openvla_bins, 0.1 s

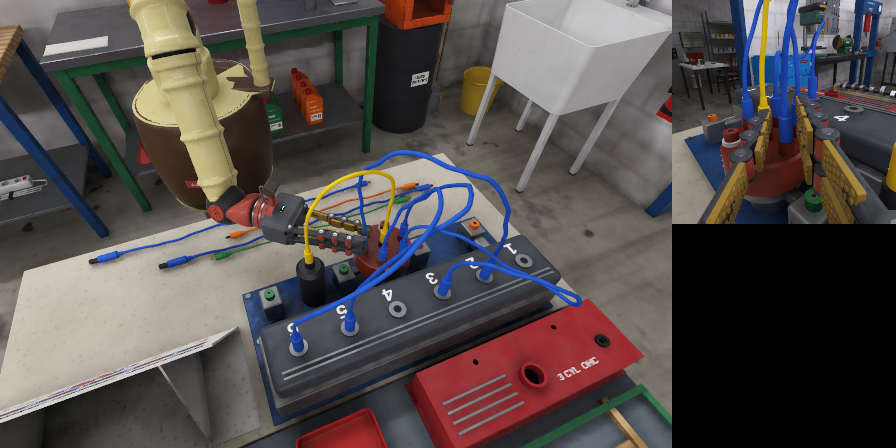R 41 23 655, 95 23 -23, -32 72 -62, 26. Base. Camera 659, -2 -65 -76

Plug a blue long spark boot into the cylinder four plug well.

124 127 128 128 127 129 50 128 128 128
